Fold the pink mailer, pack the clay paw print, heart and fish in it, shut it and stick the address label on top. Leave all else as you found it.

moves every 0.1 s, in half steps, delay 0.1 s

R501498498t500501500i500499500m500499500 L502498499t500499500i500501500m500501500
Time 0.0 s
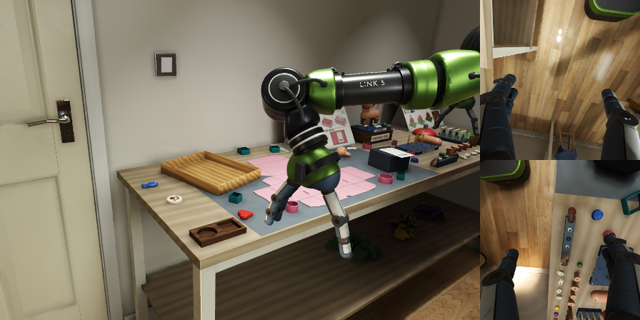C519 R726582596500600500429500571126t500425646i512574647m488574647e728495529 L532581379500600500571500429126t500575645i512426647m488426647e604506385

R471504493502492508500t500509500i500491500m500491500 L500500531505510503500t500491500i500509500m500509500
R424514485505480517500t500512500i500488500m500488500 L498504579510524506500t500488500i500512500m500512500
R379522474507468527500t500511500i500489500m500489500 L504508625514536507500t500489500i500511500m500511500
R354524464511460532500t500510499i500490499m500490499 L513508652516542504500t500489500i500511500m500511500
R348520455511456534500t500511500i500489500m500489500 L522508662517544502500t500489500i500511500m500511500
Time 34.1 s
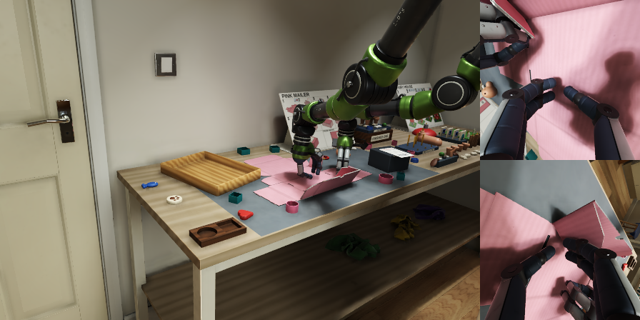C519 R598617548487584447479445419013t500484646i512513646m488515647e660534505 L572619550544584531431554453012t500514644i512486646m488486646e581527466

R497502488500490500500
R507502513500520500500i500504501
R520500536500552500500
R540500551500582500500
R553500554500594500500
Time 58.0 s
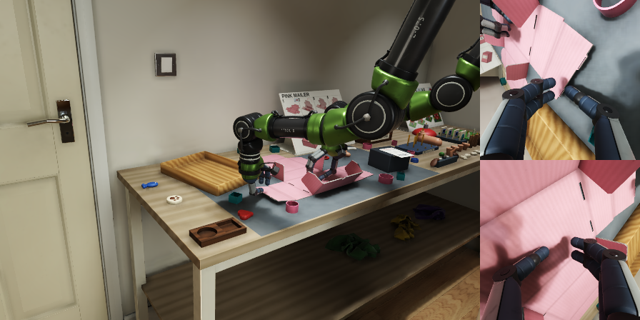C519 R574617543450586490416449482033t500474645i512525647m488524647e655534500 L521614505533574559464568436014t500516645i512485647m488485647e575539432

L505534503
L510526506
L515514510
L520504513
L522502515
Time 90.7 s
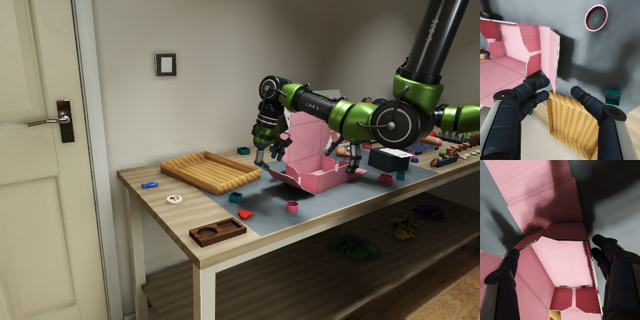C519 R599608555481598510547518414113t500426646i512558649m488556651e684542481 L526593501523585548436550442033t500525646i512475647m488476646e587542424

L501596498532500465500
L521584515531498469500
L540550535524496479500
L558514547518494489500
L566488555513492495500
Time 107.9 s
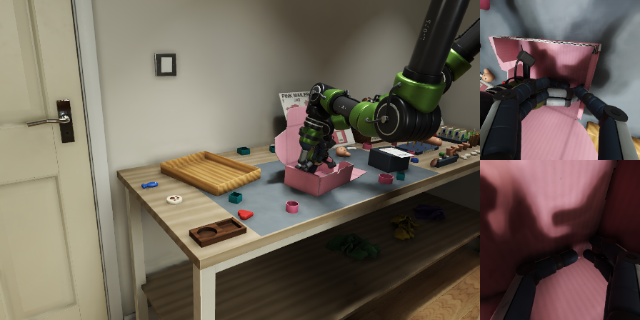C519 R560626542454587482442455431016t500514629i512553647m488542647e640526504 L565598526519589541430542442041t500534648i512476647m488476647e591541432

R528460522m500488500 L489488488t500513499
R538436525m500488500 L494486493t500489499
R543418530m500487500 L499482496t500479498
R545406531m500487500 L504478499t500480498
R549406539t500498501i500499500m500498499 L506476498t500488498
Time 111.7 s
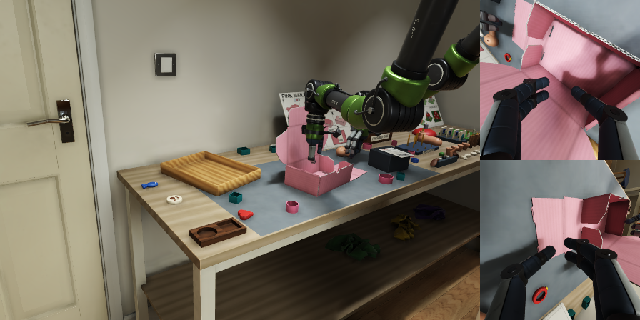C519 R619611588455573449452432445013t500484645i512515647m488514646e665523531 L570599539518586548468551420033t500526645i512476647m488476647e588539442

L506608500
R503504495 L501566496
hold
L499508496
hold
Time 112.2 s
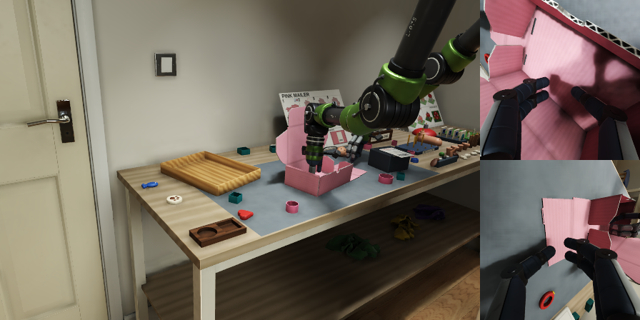C519 R621614589455573449452432445013t500484645i512515647m488514646e665519536 L571615540519586548469551420033t500526645i512476647m488476647e588537446

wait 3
R499496496
hold
hold
R501496496
hold
R501496496
hold
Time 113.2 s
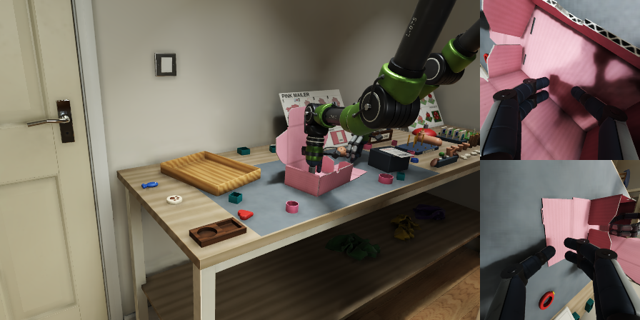C519 R621614588455573449452432445013t500484645i512515647m488514646e665520536 L571616540519586548469551420033t500526645i512476647m488476647e588537446

hold
R501512498503498497500 L500512500
R503524497509494496500 L500524500
R503530497511490493500 L500524500
R501528496511486493500
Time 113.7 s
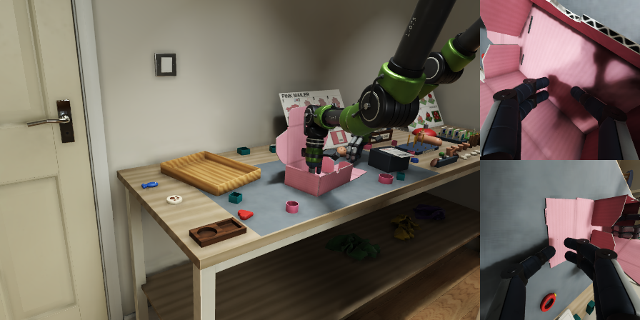C519 R621616588457575450452434443013t500484645i512515647m488514646e664519536 L571617540519586548469551420031t500524645i512476647m488476647e588537447

R498518494
R494508493 Lt500505502
R491502490500500500500 L502508501t500506502
R488500485497506503500 L505508503t500507503
R488500487495506503500 Lt500508503
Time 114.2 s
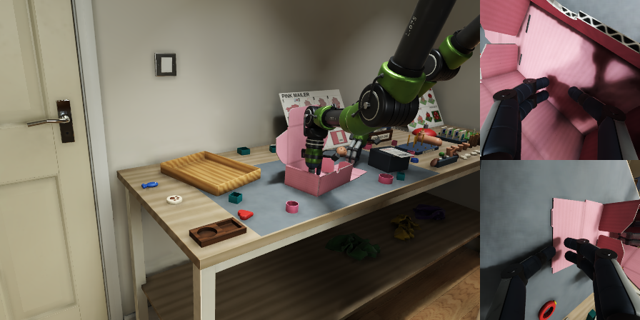C519 R620619587461578450453437438012t500485645i512515647m488514646e662517538 L571618540518586547469551420029t500521644i512476647m488476647e587537447

R491498490495506503500t500499501 L507508504t500509503
Lt500509503
Lt500509503
R494502491 Lt500510503
R494502491498500501500t500502501 Lt500510503
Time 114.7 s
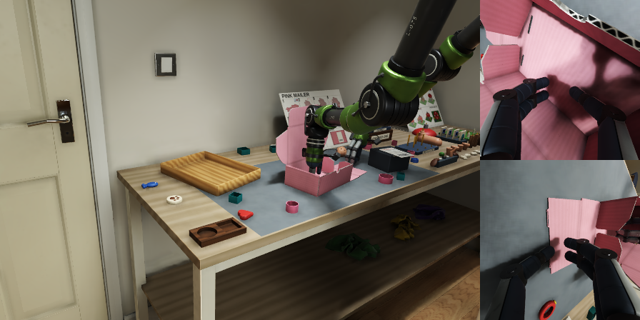C519 R620619587458576450452435441014t500483646i512515647m488514646e662517538 L572618541518586547468551420030t500523645i512476647m488476647e587536448

Lt500510503
Rt500502500 Lt500511503
hold
R493502489 Lt500511503
R491496488497504503500t500502500 L504514501t500512503
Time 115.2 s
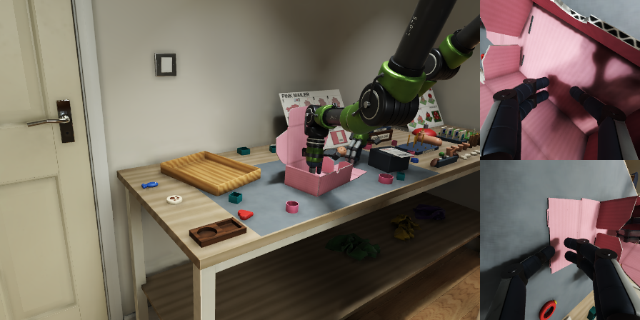C519 R620619587459576450452435441014t500483646i512515647m488514646e662516538 L572617541518586547468551420031t500524645i512476647m488476647e587536448

R488488485493506504500 L507514502
R488486485495506503500
R488484487t500506499 Lt500512502
R489486488500502500500t500509497
R491484488t500512497
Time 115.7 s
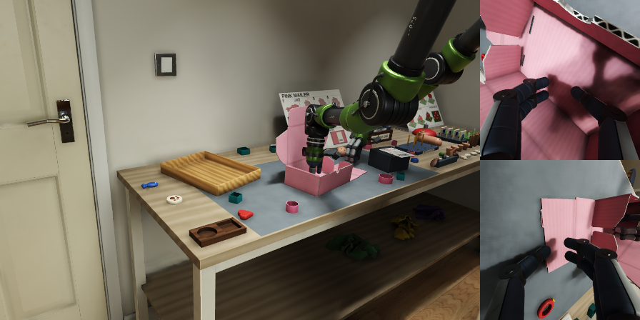C519 R619617586457575450450434443020t500477648i512515647m488514646e663519535 L572617541518586547468550420033t500526645i512476647m488476647e587536449

R488484487501500498500t500513496
R488482487503498497500t500514496
R486482485503498497500t500515495 Lt500510503
R485480483503498497500t500515495
R482480480503500497500t500515495
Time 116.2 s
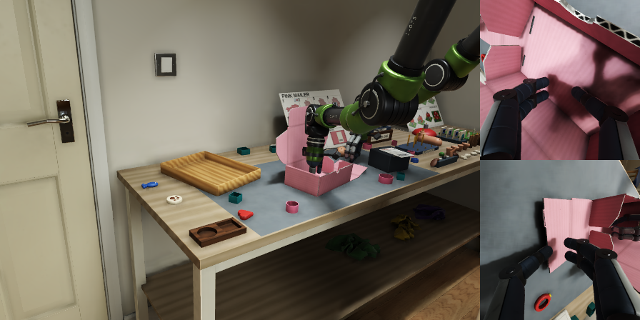C519 R619613586459578453448438441016t500481646i512515647m488514646e664524530 L572617541518587547468550420034t500526645i512476647m488476647e587536449

R480478478505500497500t500514496
R477480475505500495500
R474476472505498495500
R463450460505498495500t500505499
R451424449505498495500t500500501 L506516498
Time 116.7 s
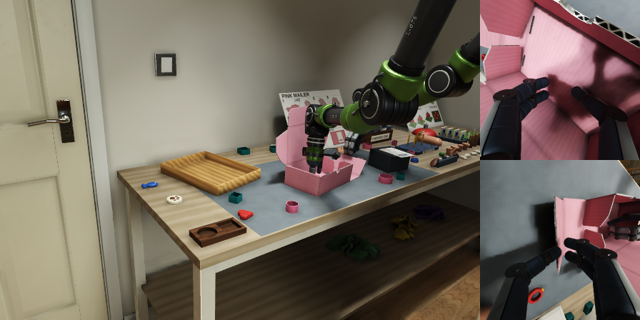C519 R616607584462582457446443438002t500495641i512515647m488514646e665528523 L572617541518586547468550420033t500526645i512476647m488476647e587536449

R435406434t500496502 Lt500510503
R427404428t500492503
R421422419t500491503
R417446418 Lt500511503
R414472417 L503516497
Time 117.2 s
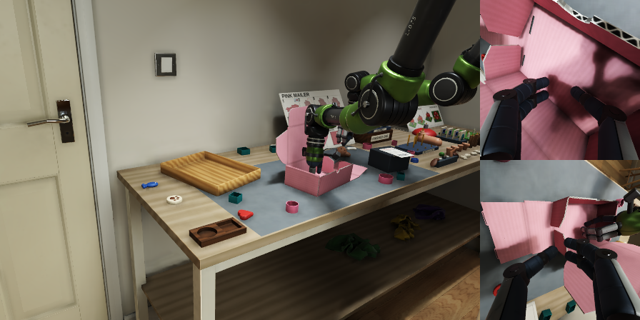C519 R602591570465584459445446437010t500487645i512515647m488514646e663533513 L572617541518586547468550420032t500525646i512476647m488476647e587536449

R414496415 L500516494t500511503
R417516418t500499500
R427526428 Lt500512503
R466516465 Lt500513503
R505496505
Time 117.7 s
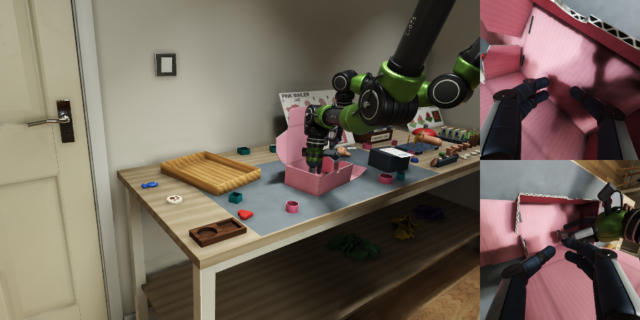C519 R586592555465584459445446437013t500484645i512515647m488514646e658533507 L572617541518586547468551420031t500524646i512476647m488476647e587536448

R539478537 L501514496t500514503
R555474552
R563482558 L498514494t500515503
R566496563 L498514492
R569506567
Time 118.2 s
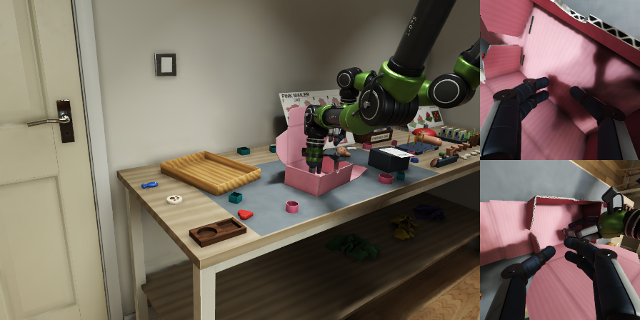C519 R594589562464584458445445437013t500484645i512515647m488514646e660533508 L572617541518586548469551420031t500524646i512476647m488476647e587536448

R569508567 Lt500516502
R558494555
R547478544 Lt500517502
R550472549 Lt500518502
R558476557
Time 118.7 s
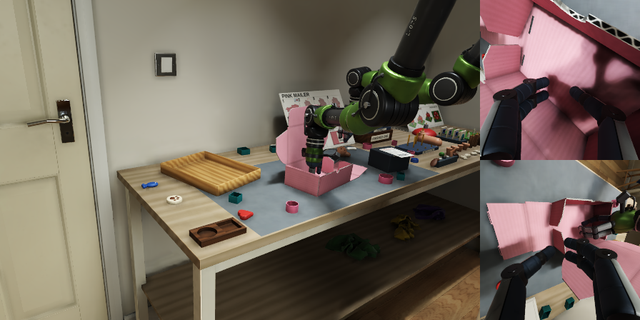C519 R606588574464583458445445437013t500484645i512515647m488514646e663533513 L571617541519586548469551420031t500524645i512476647m488476647e587537448

R550486547
R530492527 Lt500518503
Lt500519503
R502498501
Lt500519503
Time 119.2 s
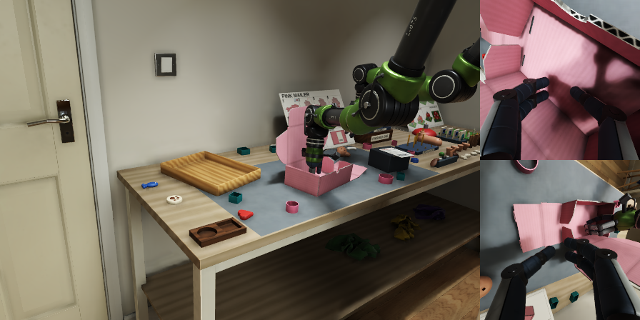C519 R613585581464584458445445437013t500484645i512515647m488514646e665531517 L572617541519586548469551420032t500524645i512476647m488476647e587537448

hold
Lt500520503
hold
R498500499
R496502499 Lt500520503
hold
Lt500521503
hold
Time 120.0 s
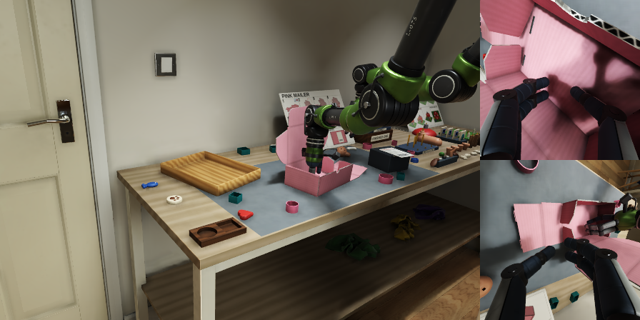C519 R613586581464584458445445437013t500484645i512515647m488514646e665531517 L572617541519586548469552420032t500525645i512476647m488476647e587537448

hold
R514538515493500506500
R529578532487500512500
R540606543482500517500 Lt500521502
R543612547480502518500
R536604534485502514500
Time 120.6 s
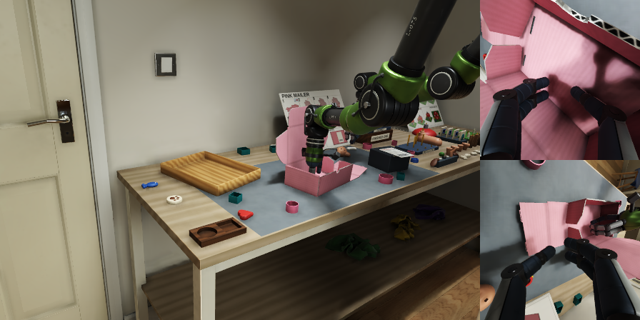C519 R616595585460579453448439440013t500484645i512515647m488514646e666529523 L572617541519586548469552420032t500525646i512476647m488476647e587537448

R522592519
R511566503
R503538495
R501516496 Lt500521502
hold
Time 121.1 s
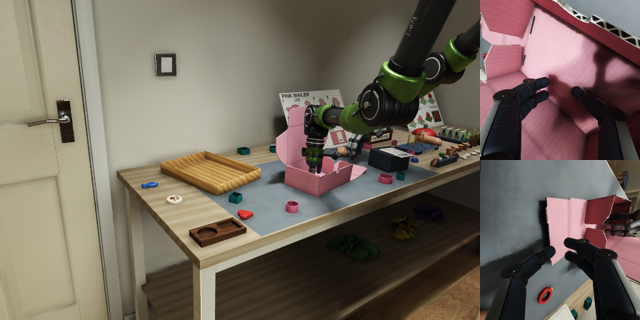C519 R621611589455573448452431445013t500484645i512515647m488514646e665519537 L572617541519586548469552420033t500525645i512476647m488476647e587537448

hold
hold
R497512495503500497500
R497524495507500496500
R496536493511496495500
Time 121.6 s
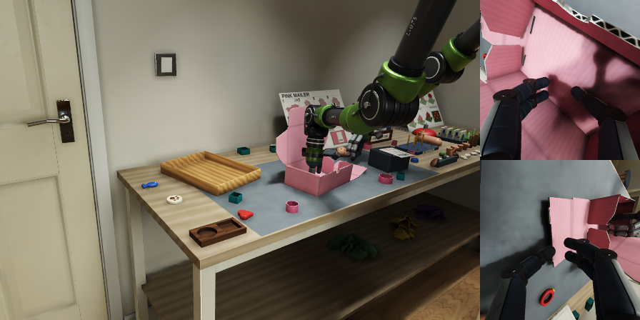C519 R621613589456574449451433444013t500484645i512515647m488514646e664519537 L572617541519586548469552420033t500525645i512476647m488476647e587537448

R494538491514492496500
R491528488508494498500
R486514485502500501500
R483504484497506503500
R483500482495508503500 Lt500522502
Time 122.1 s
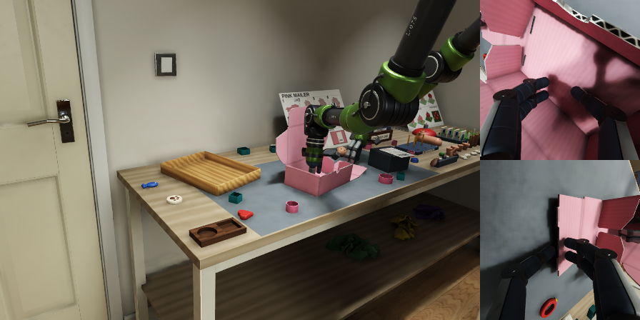C519 R619619588458577452452436440012t500485645i512515647m488514646e662518537 L572617541519586548469552420033t500525645i512476647m488476647e587537448

R482500480495506503500
R480496480
R481482484503500495500
R484462486511500487500
R488448487517498479500
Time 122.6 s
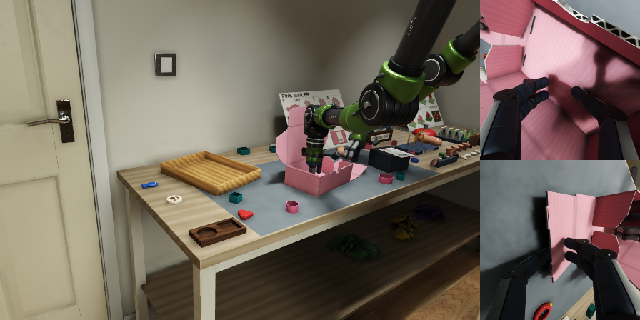C519 R616618585456576452450435442013t500484645i512515647m488514646e662520534 L572617541519586548469552420033t500526645i512476647m488476647e587537448

R482428480518500481500
R469404467513500486500
R450388451
R433386435
R420400422
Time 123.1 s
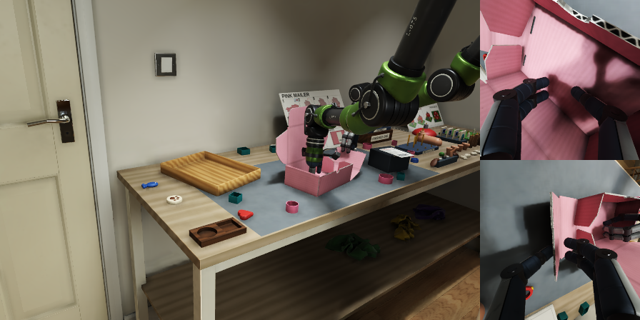C519 R611602579464584460444446437014t500483646i512515647m488514646e664530518 L572617541519586548469552420033t500526645i512476647m488476647e587537448

R411422414t500502500
R409450412
R409478412
R411504414t500502499
R417524418
